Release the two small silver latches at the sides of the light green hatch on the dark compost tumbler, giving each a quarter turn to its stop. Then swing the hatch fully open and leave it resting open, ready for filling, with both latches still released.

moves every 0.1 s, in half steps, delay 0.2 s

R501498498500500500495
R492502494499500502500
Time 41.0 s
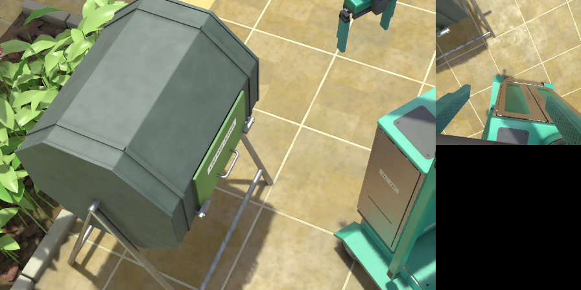C558 R575833534500600500586500552128e663712505

R481510490498502506481
R458522480495502513500
R432536471491504522485
R416546462489504526500
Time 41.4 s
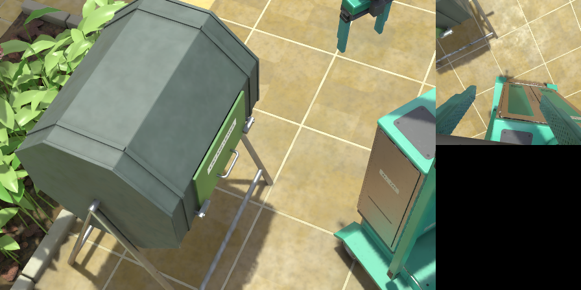C558 R570835532495600498586505551109e660712506

R409550457488506529484
R405554453487506531500
R405554451487504531485
R409554449487504531500
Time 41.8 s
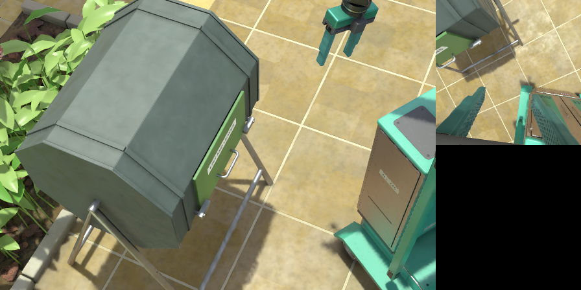C558 R553845525478597491585523547078e651712509

R413554448489506532485
R415556445489506530500
R417556444488504529488
R420556442488504529500
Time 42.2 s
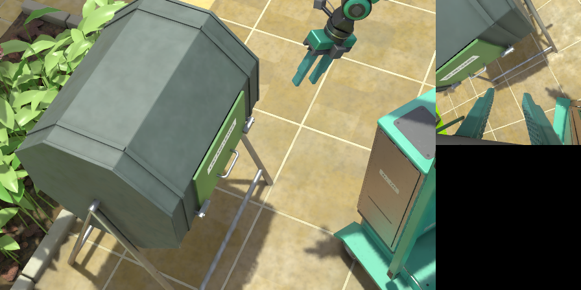C558 R534857515458589484579545541048e634714513

R423556441488506529500
R423560435488506529500e357568520
R427560437488506529500e357580516
R430558434489506530500
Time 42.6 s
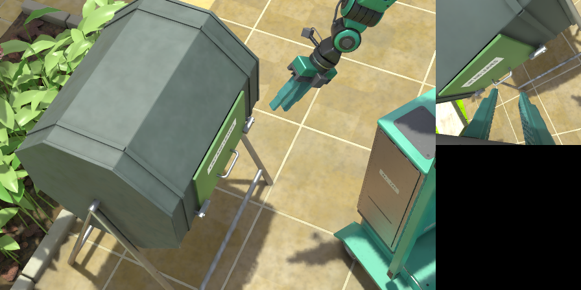C558 R517869503440577478570564533036e611722516

R435560433489506530500
R439560429488504529500
R439562429488504529500
R443560424488506529500
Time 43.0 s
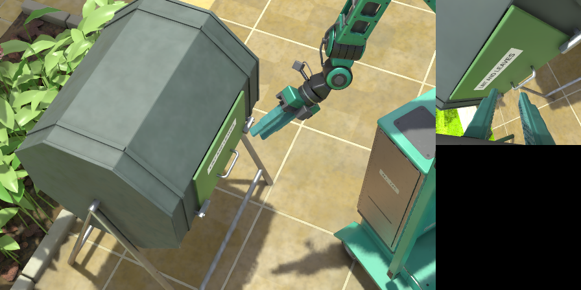C558 R502882489424561475556579524036e584737516

R446560421488506528500e389648496
R449560420490506528500e399658488
R454560420490506528500e411666465
R457562421489506526500
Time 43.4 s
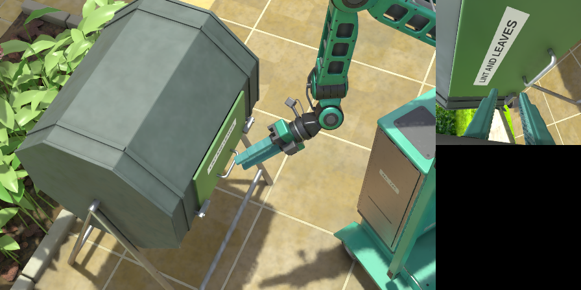C558 R489897472412539473537592514036e556770512

R462556425490504524500
R470546433491504522500
R482528451495502517500
R491514475
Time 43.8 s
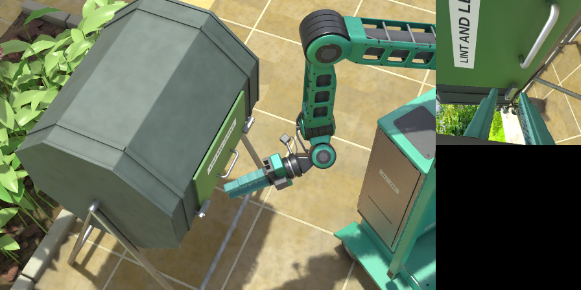C558 R481909457406521474521598506036e546799493

R497504486498500504500
hold
R502500496500500500500
hold
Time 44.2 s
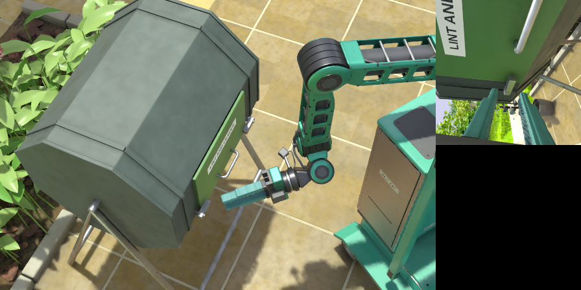C558 R480911454405517474517599504036e545803487

hold
R494502498499500502500
R484508496499500508500
R469510491497500516500
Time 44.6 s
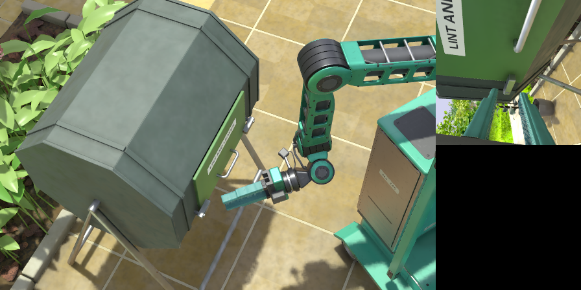C558 R480911454405517475517599504036e545804487

R453512487494502524500
R451508488493502521500
R461504490496502514500
R471498492
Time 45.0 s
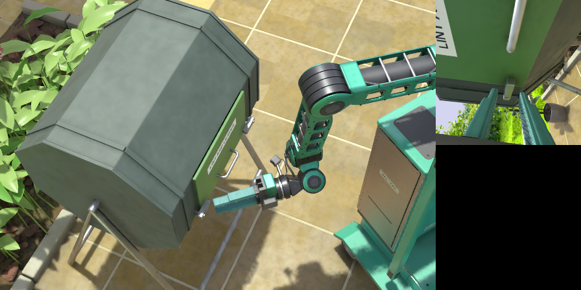C558 R472914452403504474504600501036e546813477

R478500495
R486498496
hold
hold
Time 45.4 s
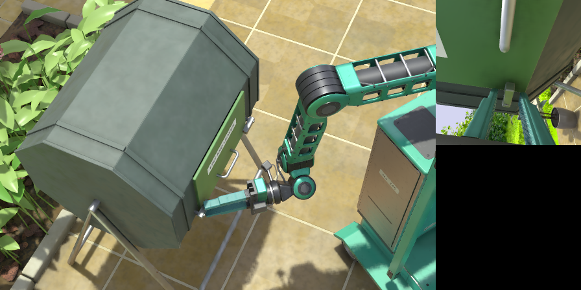C558 R466914451403500475500600500036e545819480

R501500498500500500464
hold
hold
hold
hold
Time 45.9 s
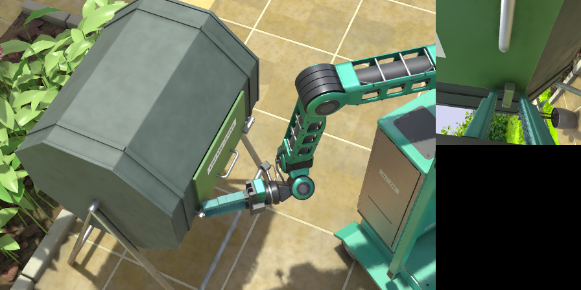C558 R465914451403500475500600500036e544819481

hold
R503498499503498499500
R503498499510500496500
R502496501519500491500
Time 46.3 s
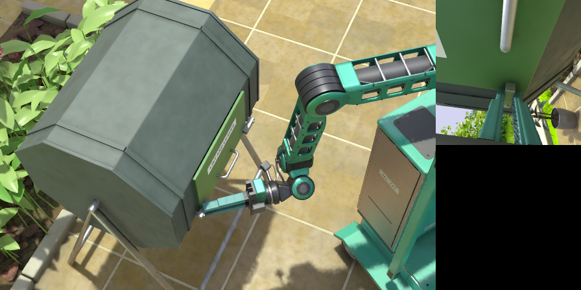C558 R465914451403500475500600500014e544818481

R503496499530500486500
R501496498536500482500
R501496498536498481500
R502494496536498481500
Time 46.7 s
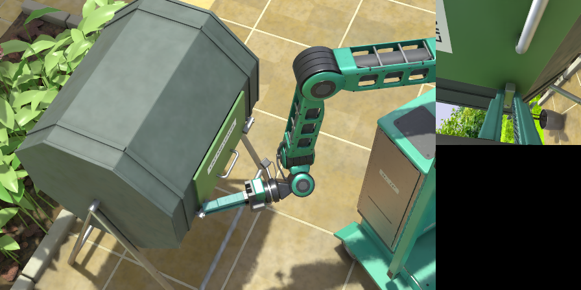C558 R465914451403509476505599513014e543813494

R502494496534498482500
R502494496532498481500
R502492494534498482500
R502492494534498482500
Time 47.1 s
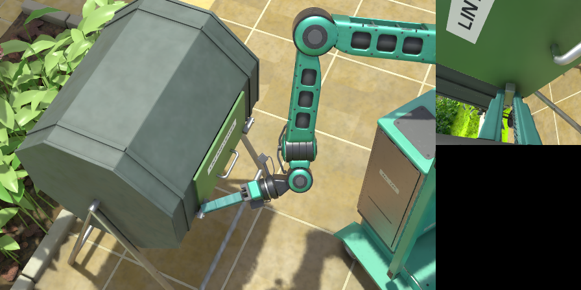C558 R465913450405527481518590539014e543814525

R500492494534500482500
R500494496534500482500e499548493
R500496496534500482500
R500496496536500482500
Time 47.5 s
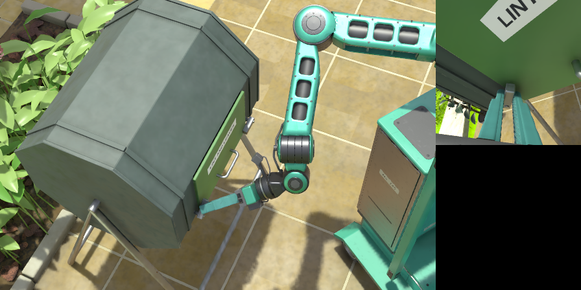C558 R465912450410543490528574561014e545829538

R500498496536500482500
R500498496537498483500e487460427
R500500496537498483500e490434420
R502500496536500482500e497428414
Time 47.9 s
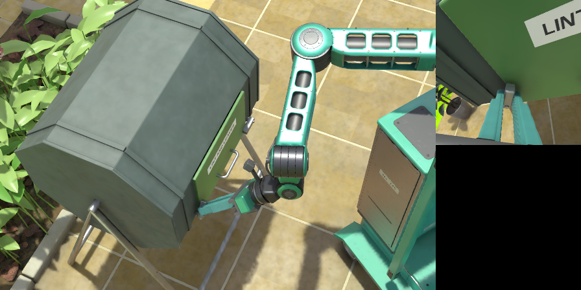C558 R464911449417555503537552577014e542833524

R502500496537500483500e503432410
R502500496537500483500e508444410
R502502496537500483500e513456408
R502502496535500484500e517468409
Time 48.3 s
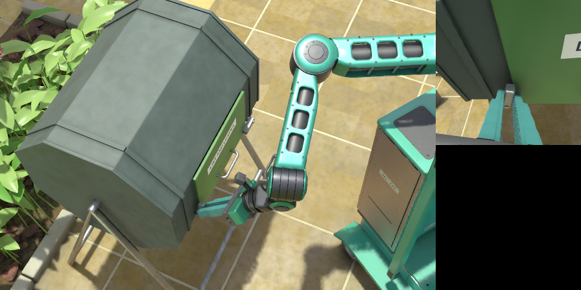C558 R464910448424562518541525587014e542818502

R503502497526500489500e514482436
R504500500518500494500e508494464
hold
hold
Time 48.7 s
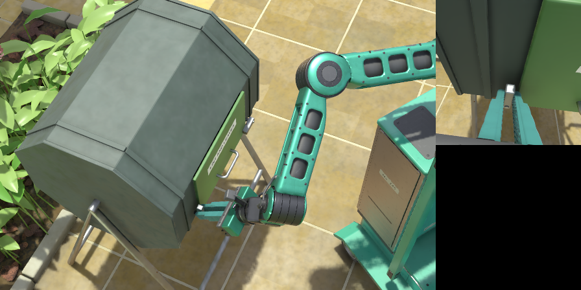C558 R463910447431565532542501591014e545810483

R501498498500500500500
hold
hold
hold
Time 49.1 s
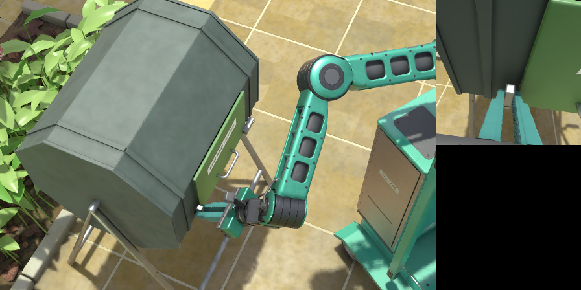C558 R463910447431565532542500591014e546809482

hold
R503500499503500499522
R504500502503502499500e499496502
R504500500e502490496
R507496499e504488495
R514488493502500501500e506478496
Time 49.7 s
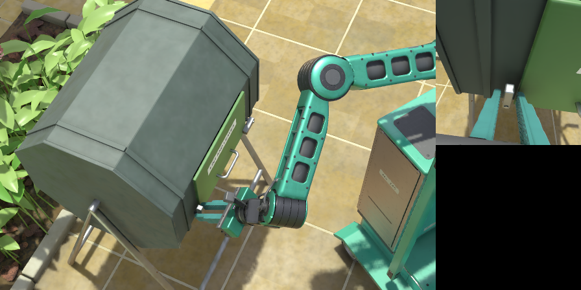C558 R464910448431565533543499590036e546808481

R524482490503500499500e510466491
R538476497508500497500e516454483
R551476513514500493500e521446476
R553486529523500488500e525454467
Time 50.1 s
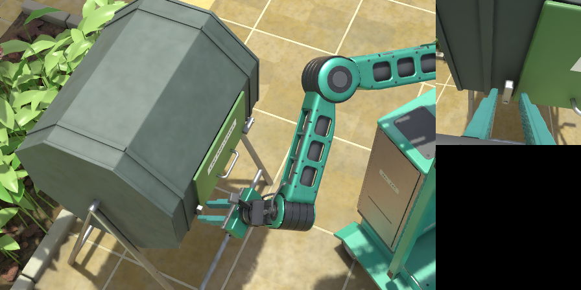C558 R467908446431564534543497590036e548803476

R549494543532502485500e525470456
R545502547535502484500e525484450
R542506550536500482500e525494450
R539506551536500482500e524500449
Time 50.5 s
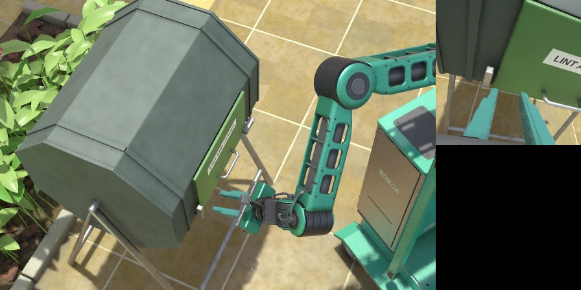C558 R478905453437562546541477588036e554793466

R538506553536502482500e524510449
R538508553536502482500e524518449
R536508554536502482500e524524449
R535510556536500482500e524532447
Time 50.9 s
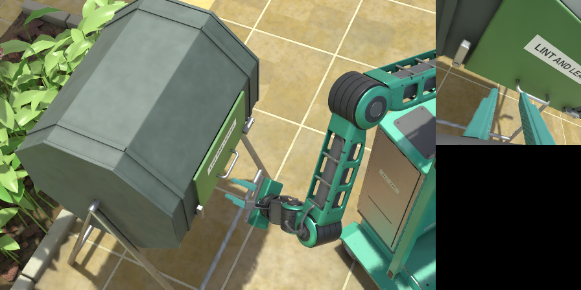C558 R487907467445555563536447577036e563793450

R533508555536500482500e524538447
R531510554535500484500e524546449
R532510557537502483500e526554448
R531508556535502484500e520560458
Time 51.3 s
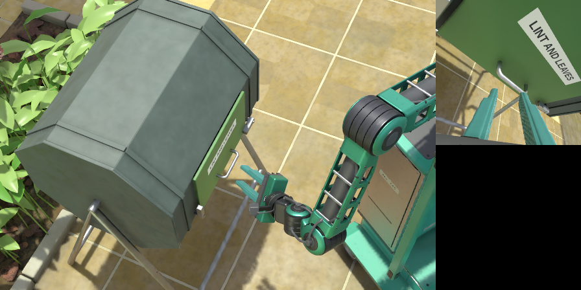C558 R493909477451544575529427562036e568797440

R526508557535500484500
R525510560536500482500e488568497
R523508559535500484500e482572507
R522510561535500484500e479576515
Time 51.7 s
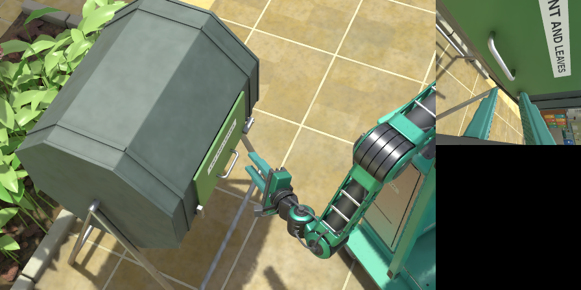C558 R500911492456527585518409538036e573812429

R519508562535500484500e481580514
R514506560535500484500
R507506555532500485500
R502502542524500489500
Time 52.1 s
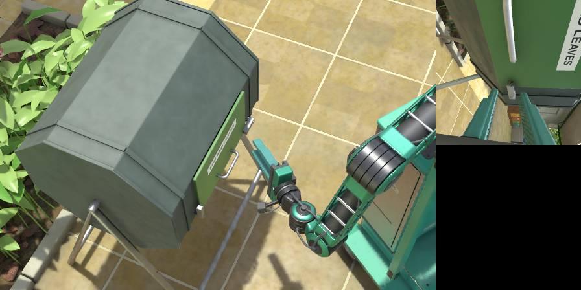C558 R504914505458510590506401513036e572828430

R499500528516500494500e500546504
R499498513508500497500
hold
hold
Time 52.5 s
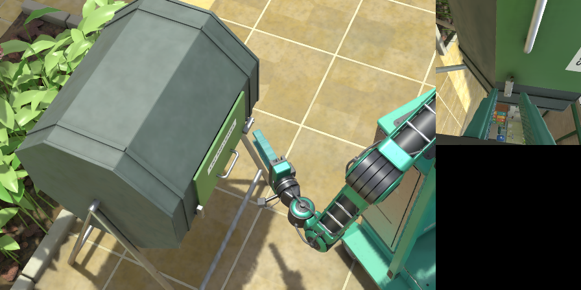C558 R504914512458500591500400500036e572836430

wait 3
R501498498
hold
hold
R496498509
R489498521e491512511
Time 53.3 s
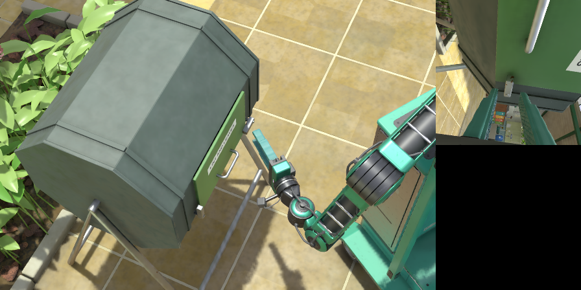C558 R503914512458500591500400500036e573837429

R484498532e489514515
R484500532e489514515
R488500529500500500500e491514511
R491498520e494514508
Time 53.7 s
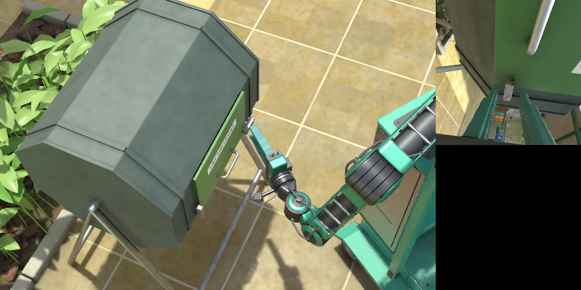C558 R500914518458500591500400500036e572838430

R495498511
R499498502500500500500
hold
R501498498500500500464
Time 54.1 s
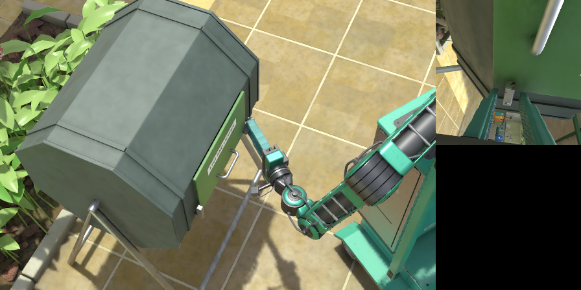C558 R499914521458500591500400500036e572839430

hold
hold
hold
hold
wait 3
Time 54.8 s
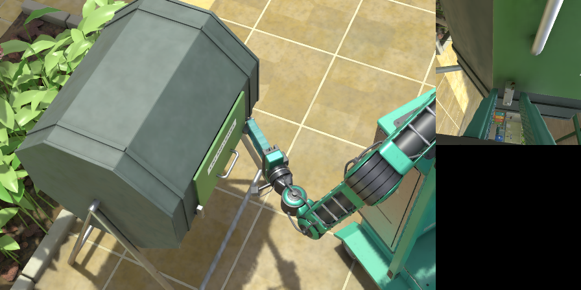C558 R499914521458500591500400500036e572838430

R501498498499500502500
R501496498491500505500e494486504
R501496498481500509500e491460505
R501494498472500514500e487436510
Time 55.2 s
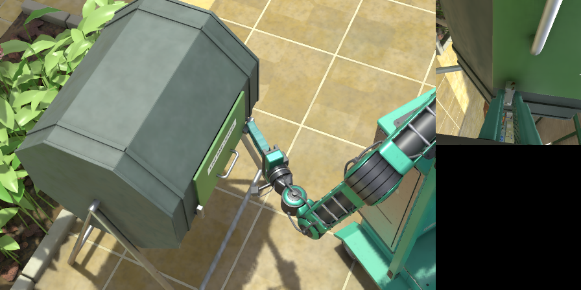C558 R499914521458501591501400501014e572838430

R501494498468500515500e481422520
R501494498465500516500
R501494498465502516500
R503494499463502517500
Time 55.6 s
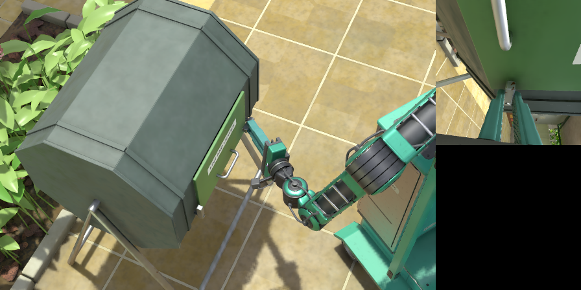C558 R499913521457517588512404525014e570820431

R503494499463502517500
R503494499463502515500
R503494499463502515500
R503494499465502516500
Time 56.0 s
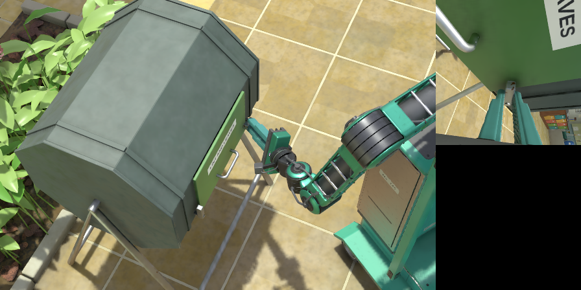C558 R499912522453533582523415547014e568806437

R503494499463502515500
R502494501463502515500
R502494501463502515500
R502496501466502514500
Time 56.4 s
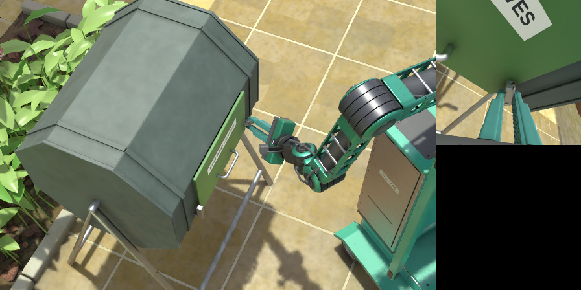C558 R500911523447549570533436570014e566787449

R502496501465502516500
R502496501465502516500
R502496501463502515500
R502496501463502515500
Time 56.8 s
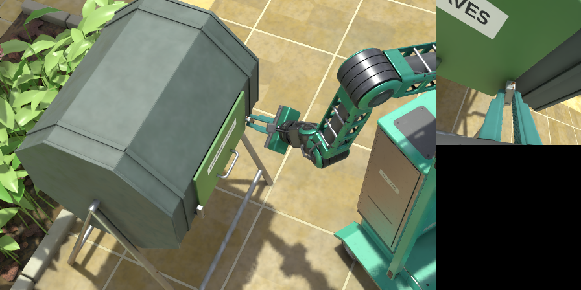C558 R500911523442557558539457582014e565778457

R500496500465502516500
R500496500465502516500
R500496500465500516500e483482575
R501498498474502511500
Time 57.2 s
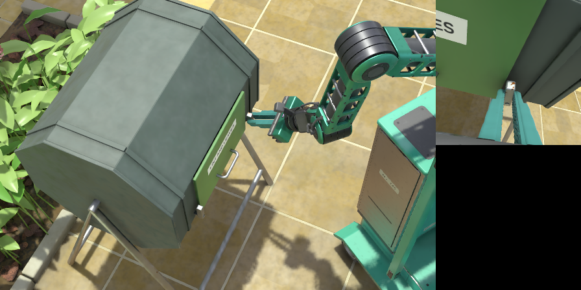C558 R501910524434563542542485589014e563770469

R499498497484502506500
R500498496492502503500
hold
hold
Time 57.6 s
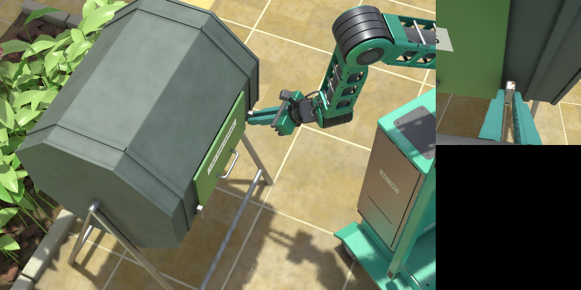C558 R501910525430564533543500590014e562767477

R500498496495500502522
R500498496496500500500
hold
R502498494
R514498488495502502500
R528500486495506502500
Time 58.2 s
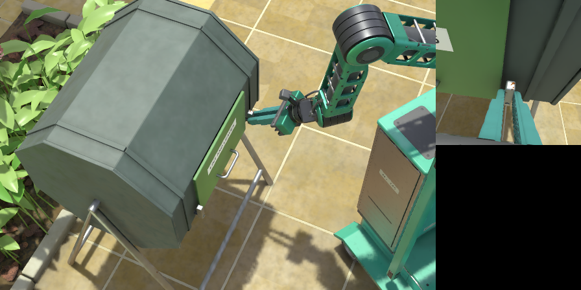C558 R501910524430564532542501591036e563767478

R533500479488514503500
R532500476479524504500
R524496469474528506500
R513494460474530506500
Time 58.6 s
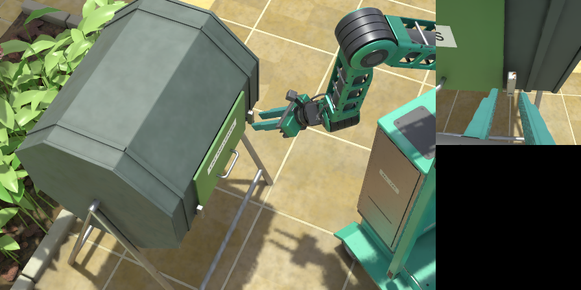C558 R506910521431565533549508587036e564767475

R501494457475528507500
R494492456475528507496
R492494458474530506500
R487492458474530504493
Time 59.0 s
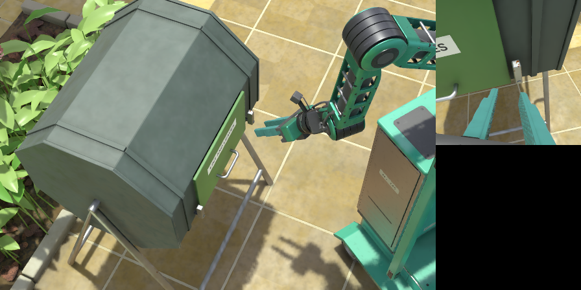C558 R508909513435568534565527571036e567763471

R485492459474528504500
R484494461474528506500
R483494463475528507497
R481492462475528507494
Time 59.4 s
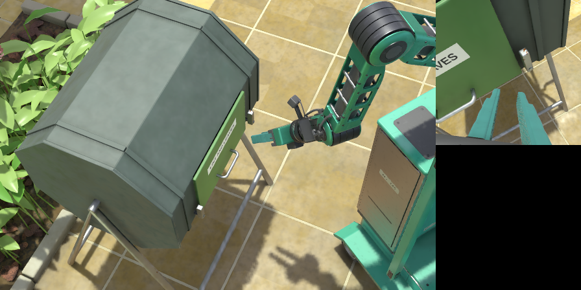C558 R505908505440572534577541548029e570759471

R481492462474528506500
R481494462474528506500
R479496463474528506500e491502516
R477496462474528506500
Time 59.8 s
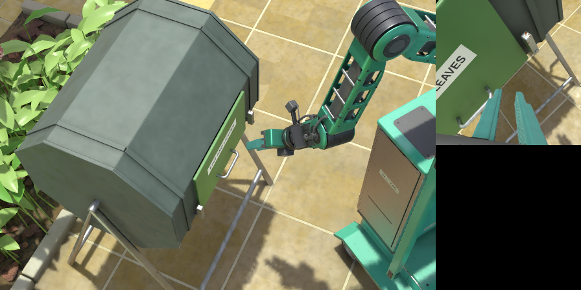C558 R500906496444576532583553518023e572757473

R478494465475528507500
R478494465474528506500
R476496464474528506500
R475496468475528507500
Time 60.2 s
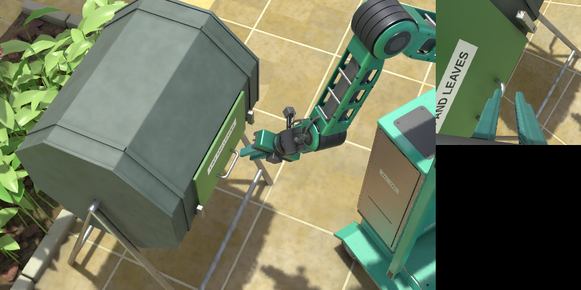C558 R496906489446579529581558493023e572756474

R479498472480522507500
R483498478483518504500
R492498488490510502500
hold
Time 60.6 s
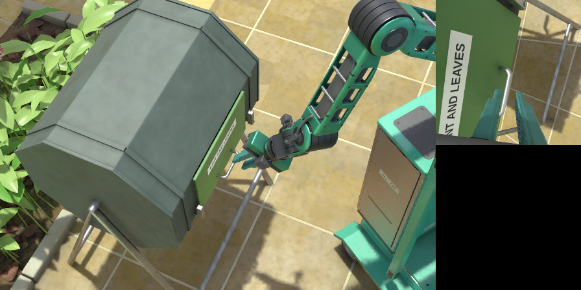C558 R491905483448581526575558469023e570757476

R501500498
hold
R500502500
R495510502
